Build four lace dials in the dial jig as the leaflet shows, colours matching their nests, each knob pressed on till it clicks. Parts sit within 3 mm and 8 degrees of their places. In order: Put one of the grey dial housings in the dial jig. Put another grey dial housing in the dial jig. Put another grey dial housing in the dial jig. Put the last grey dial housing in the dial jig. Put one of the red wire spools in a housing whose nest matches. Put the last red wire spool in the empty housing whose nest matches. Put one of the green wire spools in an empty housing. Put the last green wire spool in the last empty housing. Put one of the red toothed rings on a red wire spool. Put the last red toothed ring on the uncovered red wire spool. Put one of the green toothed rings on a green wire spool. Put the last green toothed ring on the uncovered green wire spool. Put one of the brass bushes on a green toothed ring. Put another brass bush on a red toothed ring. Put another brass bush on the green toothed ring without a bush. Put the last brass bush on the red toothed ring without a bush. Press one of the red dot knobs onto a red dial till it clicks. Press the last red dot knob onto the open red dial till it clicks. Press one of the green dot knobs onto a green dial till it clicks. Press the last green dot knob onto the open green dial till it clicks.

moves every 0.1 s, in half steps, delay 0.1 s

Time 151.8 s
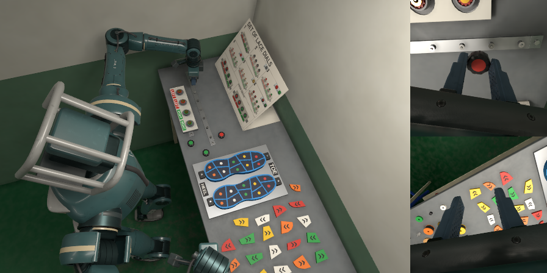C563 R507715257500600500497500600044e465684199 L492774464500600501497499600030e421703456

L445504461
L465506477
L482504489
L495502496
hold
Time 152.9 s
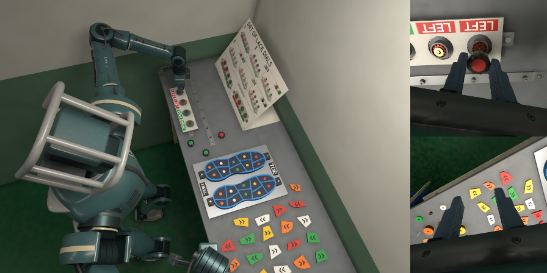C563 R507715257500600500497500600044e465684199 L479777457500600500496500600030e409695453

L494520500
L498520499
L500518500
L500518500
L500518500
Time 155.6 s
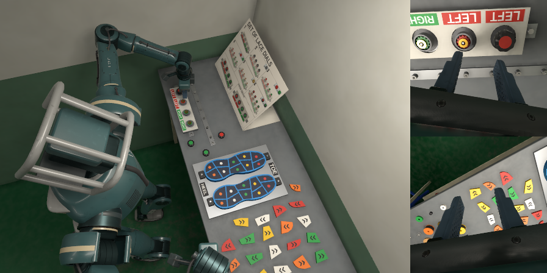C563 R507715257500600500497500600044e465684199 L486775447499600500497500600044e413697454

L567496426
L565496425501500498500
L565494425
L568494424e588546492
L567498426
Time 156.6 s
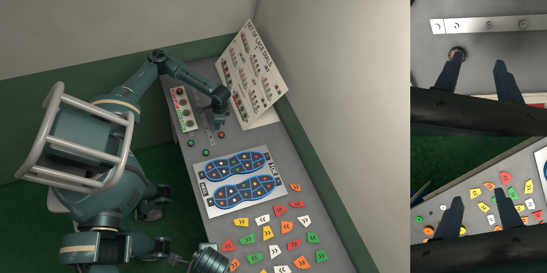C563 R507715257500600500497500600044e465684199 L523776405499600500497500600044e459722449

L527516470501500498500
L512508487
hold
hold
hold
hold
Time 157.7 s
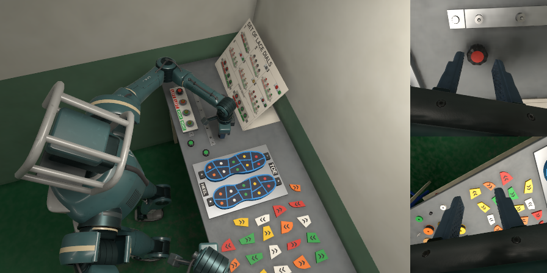C563 R507715257500600500497500600044e465684199 L527784399500600501496499600040e466728443

L498520499
L500512500
L500510500
L500506500
hold
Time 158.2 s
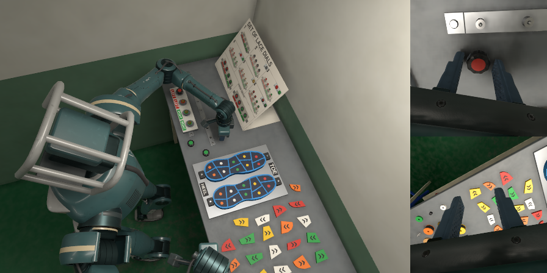C563 R507715257500600500497500600044e465684199 L527789399500600500496500600040e466729443

hold
L500500500500500500477
hold
hold
hold
hold
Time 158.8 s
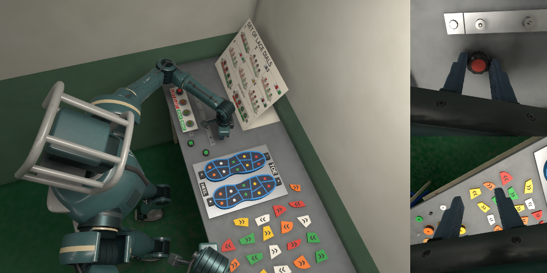C563 R507715257500600500497500600044e465684199 L527789399500600500496500600031e466729443

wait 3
L500482500
L496462505
L479444523
L461434541
L443446560
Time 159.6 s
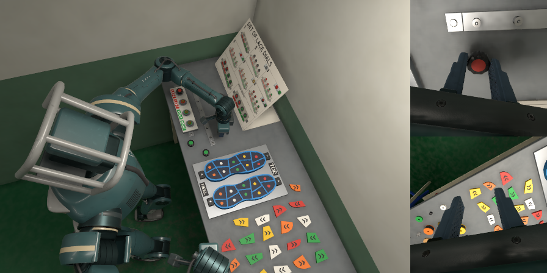C563 R507715256500600500497500600044e465684199 L525781401500600500496500600030e464727445

L431466574
L425484578
L423494578
L423500578
L426502576
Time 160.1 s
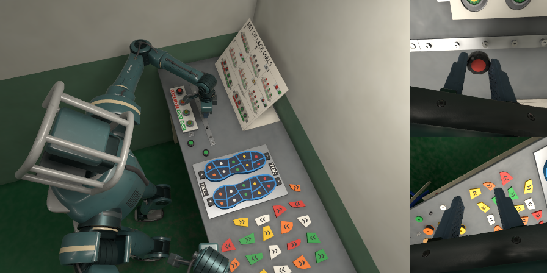C563 R507715257500600500496500600044e465684199 L506772421501600500496500600030e439714455

L426506576
L431508574499500502500
L448508556e442466491
L467506536e462482493
L484502518
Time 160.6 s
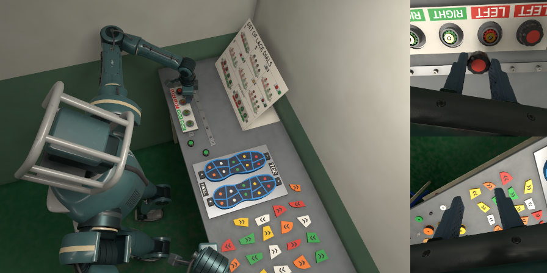C563 R507715257500600500497500600044e465684199 L488774440500600500497500600030e416699455

hold
L500502500
hold
hold
hold
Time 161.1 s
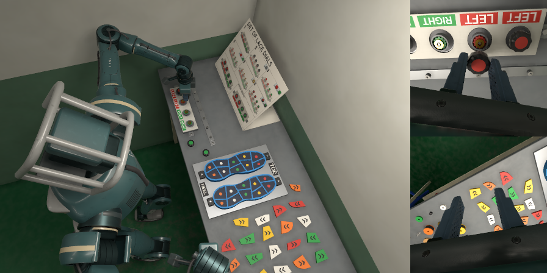C563 R507715257500600500497500600044e465684199 L486774443500600500496500600030e414698455

L490508497
L480518496
L480522496
L486522498
L494520500
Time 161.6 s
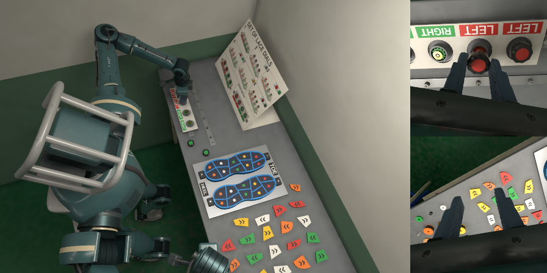C563 R507715257500600500497500600044e465684199 L482778442500600500496500600030e413697454

L498518499
L500518500
L500518500
L500518500
L500526500
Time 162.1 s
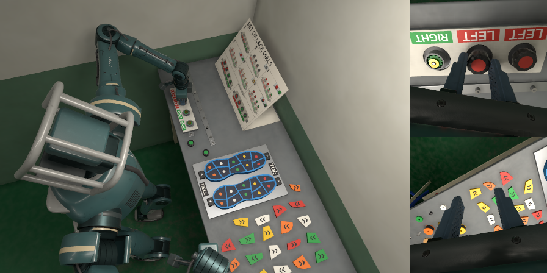C563 R506715256500600500496500600044e465683199 L482782442500600501496499600030e413697454

L500532500
L500538500
hold
hold
hold
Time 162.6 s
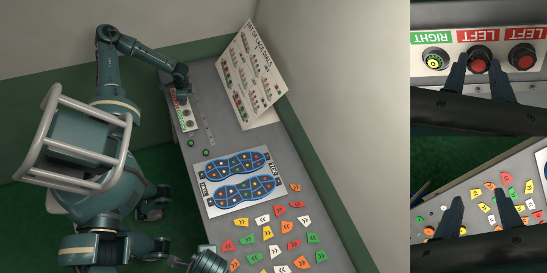C563 R506715256500600501497499600044e465683199 L482783442501600502496498600031e414697455

L500508500
L498492499
L498490499
hold
hold
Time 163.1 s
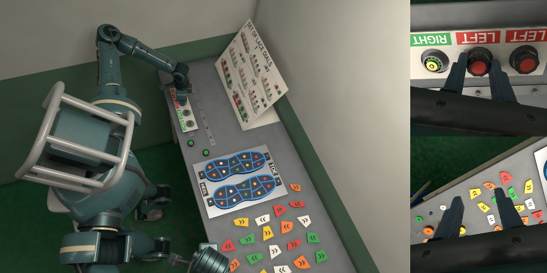C563 R507715257500600500497500600044e465684199 L481784442500600500496500600030e414698454

hold
L502490501
L502478501
L508464500
L514458502
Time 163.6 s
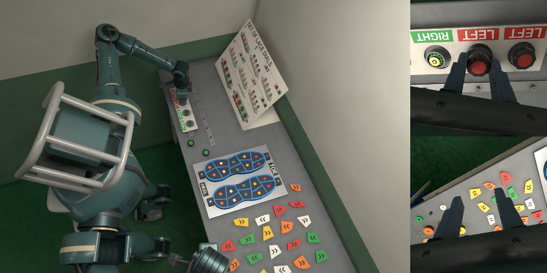C563 R507715257500600500496500600044e465683199 L482780442500600500496500600030e413697454

L518468501
L518482501
L510492501
hold
hold
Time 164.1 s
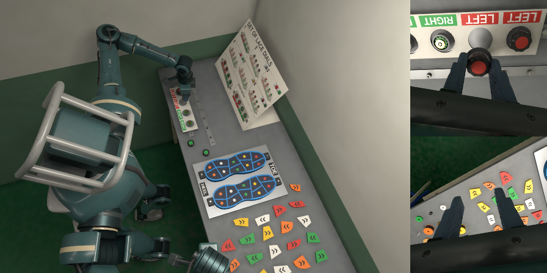C563 R507715257500600500497500600044e465683199 L486774442500600500496500600030e414698455

hold
hold
L500502500
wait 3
L494512500
L485526500
L482532499
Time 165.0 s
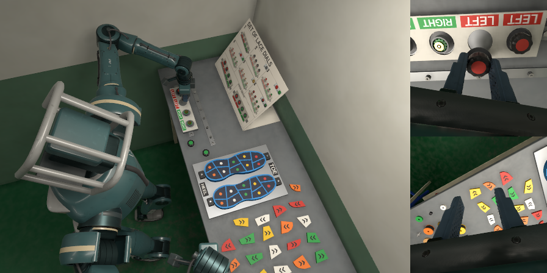C563 R507715257500600500497500600044e465684199 L485776442500600500496500600030e414698455

L484532499
L490528499
L496522499
L498518499
L499514502
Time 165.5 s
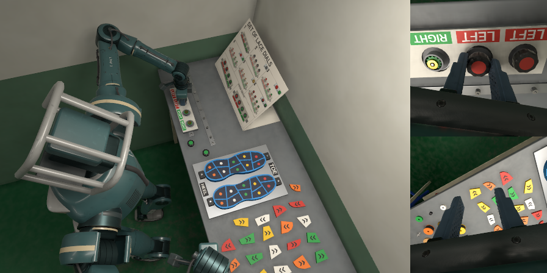C563 R507715257500600500497500600044e465684199 L482783442500600500496500600030e414697454

L500508500
hold
hold
L500502500500502500510
L500502500500502500509
L500502500500500500500
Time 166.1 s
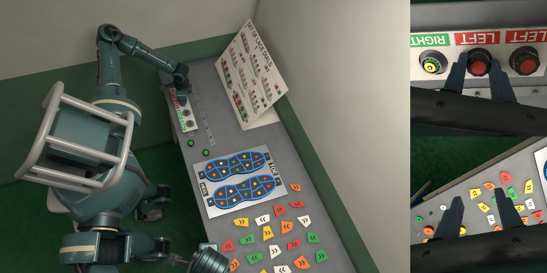C563 R507715257500600500497500600044e465684199 L481785442500600500497500600034e415697455

hold
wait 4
L502498499
hold
hold
hold
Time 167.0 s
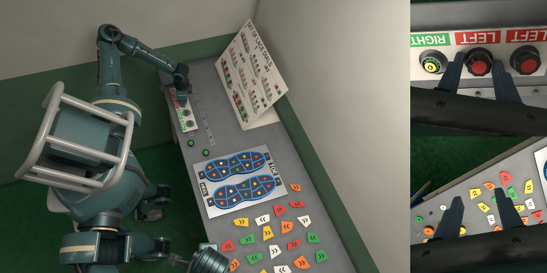C563 R507715257500600500497500600044e465684199 L482785442500600500497500600039e415698455

L498484499
L499468496500500500505
L503458474e494504498
L511454447e501514502
L517466422
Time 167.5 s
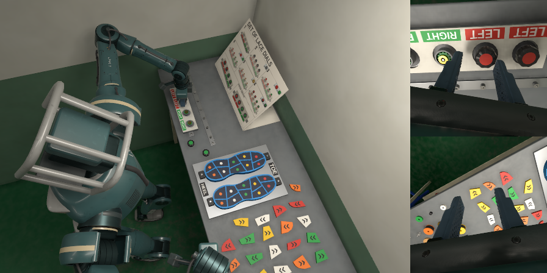C563 R507715257500600500497500600044e465683199 L482777438500600500497500600044e413697454

L519484408
L520492402
L520496402
L520502404
L520508402
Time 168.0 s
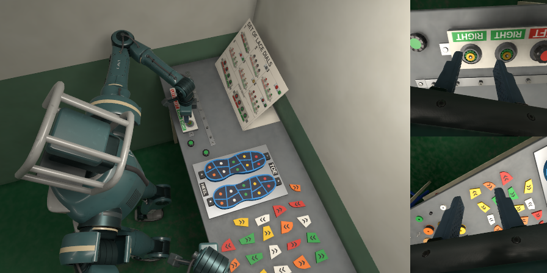C563 R507715257500600500497500600044e465684199 L488774412500600500497500600044e426706456

L519516406
L517524413
L513522435
L508516459e542522485
L504508480501500498500
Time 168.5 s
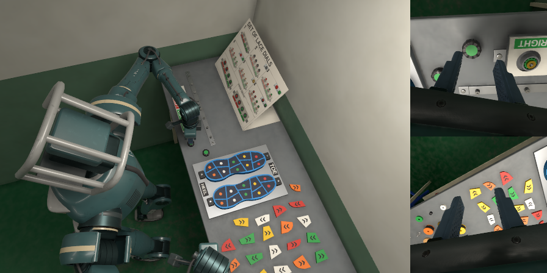C563 R507715257500600500496500600044e465684199 L492778390499600500497500600044e449722452

hold
hold
hold
hold
L500510500498500499496
L498522499
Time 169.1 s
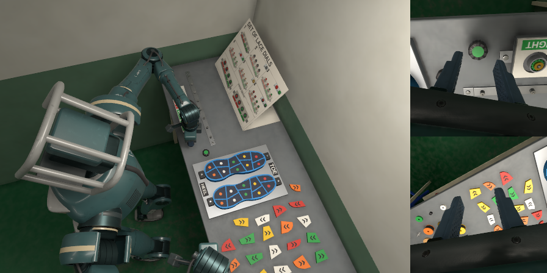C563 R507715257500600500496500600044e465684199 L492779388500600500497500600044e451723451

L498532501
L498534499
L500526500
L500518500
L500514500
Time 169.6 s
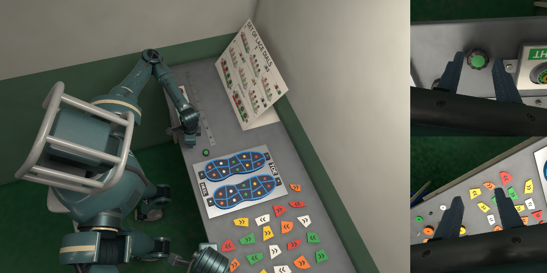C563 R507715257500600500497500600044e465684199 L492786388500600500497500600040e450725451

L500512500
hold
hold
L500500500500500500477
hold
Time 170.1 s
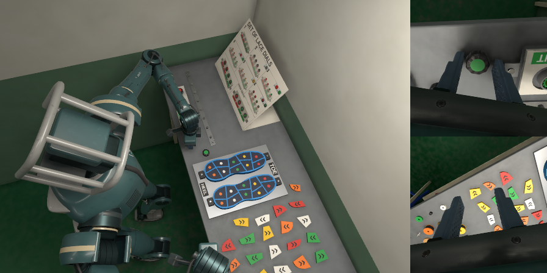C563 R507715257500600500497500600044e465684199 L492789388500600500497500600040e450726451

hold
hold
hold
hold
L501486498
L499470502
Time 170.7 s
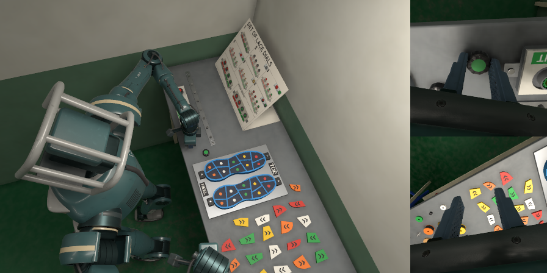C563 R507715257500600500497500600044e465684199 L492789388500600500497500600030e450726451

L498456520
L497448545
L495452567
L495464582501500502500
L497476591
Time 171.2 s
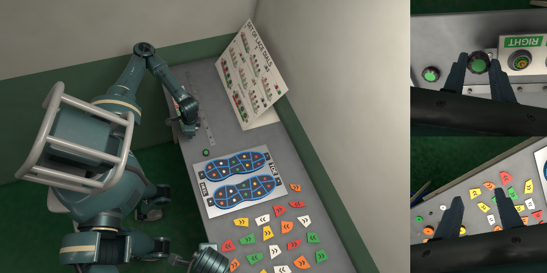C563 R507715257500600500496500600044e465684199 L491777397501600499497501600030e442717455

L498484593
L497494591
L496500584
L496504563
L497504539
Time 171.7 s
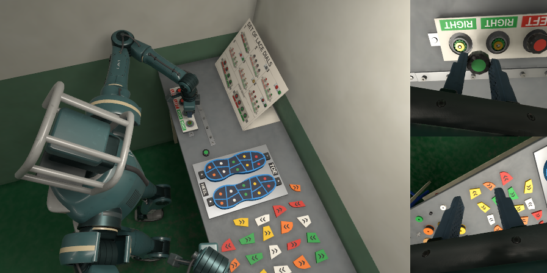C563 R507715257500600500497500600044e465684199 L490774422500600500497500600030e425705456

L499504518
hold
hold
hold
hold
L490510497
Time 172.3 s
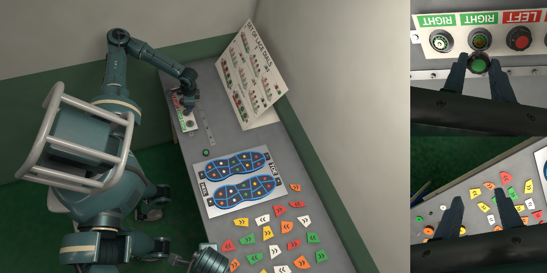C563 R507715257500600500497500600044e465684199 L490774427500600500497500600030e422703456

L480520496
L480524496
L486522498
L494520498
L498520499
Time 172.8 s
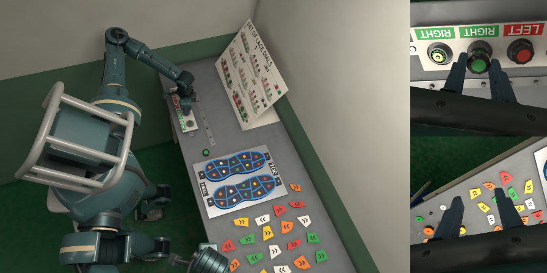C563 R507715257500600500497500600044e465684199 L486779427500600500497500600030e421702456

L500520500
L500518500
L500518500
L500526500
L500532500
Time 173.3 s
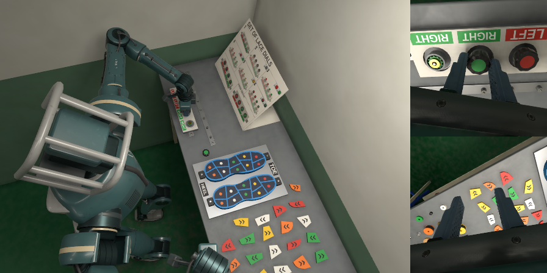C563 R506715256500600500496500600044e465684199 L486783427500600501497499600031e422703456

L499536502
L499530502
hold
hold
hold
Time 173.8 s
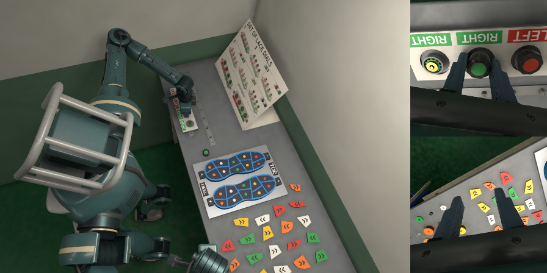C563 R506715256500600500497500600044e465684199 L486785427501600501497499600031e422703456

L498510501
L498502501
hold
L498502499
hold
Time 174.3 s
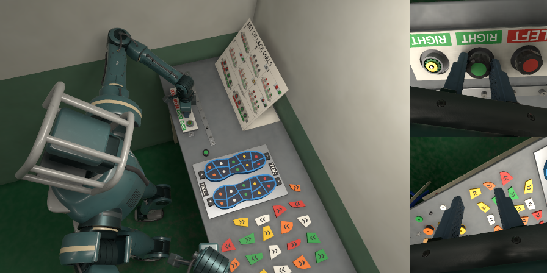C563 R507715257500600500497500600044e465684199 L486785427500600500497500600030e422703456

hold
L499498502
L499496502
L499496502
hold
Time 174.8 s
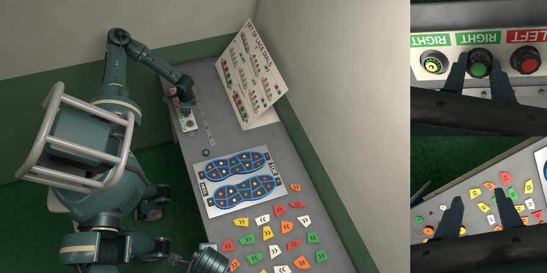C563 R507715257500600500496500600044e465684199 L486785427500600500497500600030e422703456

hold
hold
L502502501
L502504501
L502506501
L500506500
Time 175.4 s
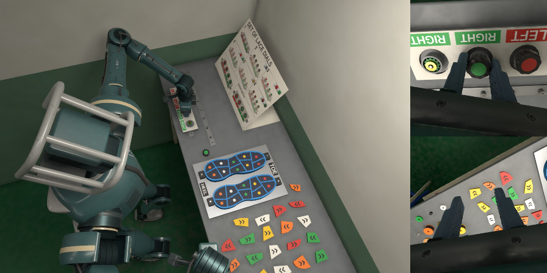C563 R507715257500600500497500600044e465684199 L486785427500600500497500600030e422703456

hold
hold
L500502500
L500500500500500500510
L500500500500500500508
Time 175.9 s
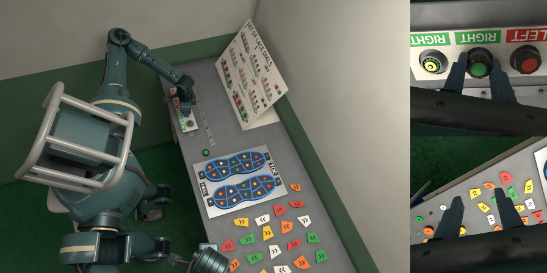C563 R507715257500600500497500600044e465684199 L486785427500600500497500600030e422703456

hold
hold
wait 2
L498490499
L498480501
L498474501
